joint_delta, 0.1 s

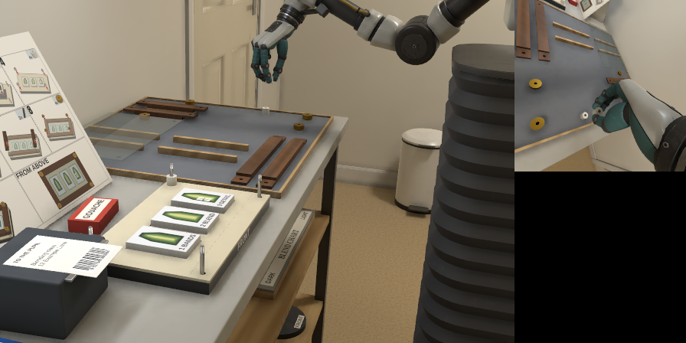R joints 38 14 79 42 -91 -46, 583 -246 105, 0 2 -100, 64 77 1, 9, tips 15 34 124, 25 56 126, 6 59 125, -10 43 56, -22 42 51. Torso joints 389. Base. Camera 180 1256 434, 26 -90 -35, -96 -29 3

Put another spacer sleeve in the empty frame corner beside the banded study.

R500498501497499500491t501511497i498494498m500496499r500500500l501500500 B500504505
